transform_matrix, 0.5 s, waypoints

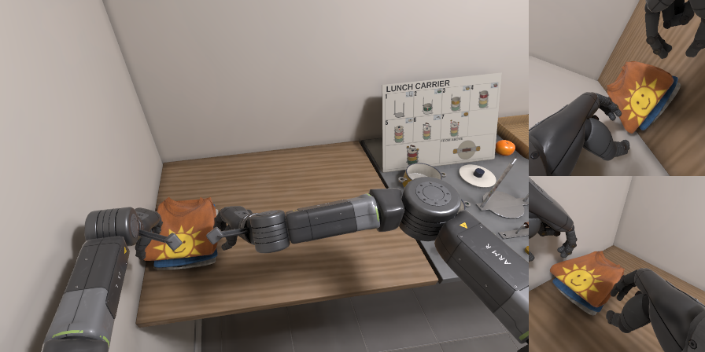R 656 16 123, 23 31 -92, 96 -25 15, 26, tips 15 26 124, 24 67 125, 6 67 125, -10 40 66, -21 39 60. L 731 179 148, 14 24 -96, -76 65 5, 46, tips 15 -16 125, 24 -77 125, 7 -77 125, -10 -40 66, -21 -40 60. Base. Camera 215 155 764, 61 -38 -69, -56 -83 -4
right matrix: 0.186 0.955 0.229 0.656 0.915 -0.254 0.313 0.016 0.357 0.151 -0.922 0.123; gripper: 0.026; thumb: 0.015 0.026 0.124; index: 0.024 0.067 0.125; middle: 0.006 0.067 0.125; ring: -0.010 0.040 0.066; little: -0.021 0.039 0.060
left matrix: -0.634 -0.761 0.141 0.731 -0.723 0.647 0.243 0.179 -0.276 0.052 -0.960 0.148; gripper: 0.046; thumb: 0.015 -0.016 0.125; index: 0.024 -0.077 0.125; middle: 0.007 -0.077 0.125; ring: -0.010 -0.040 0.066; little: -0.021 -0.040 0.060
base: 0.000 0.000 0.000

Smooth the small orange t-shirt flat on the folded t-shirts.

right matrix: 0.029 0.895 0.445 0.684 0.966 -0.139 0.217 0.061 0.256 0.423 -0.869 0.081; middle: 0.006 0.066 0.125; ring: -0.010 0.041 0.066
left matrix: -0.635 -0.760 0.139 0.731 -0.722 0.647 0.244 0.179 -0.275 0.054 -0.960 0.148; thumb: 0.015 -0.016 0.124
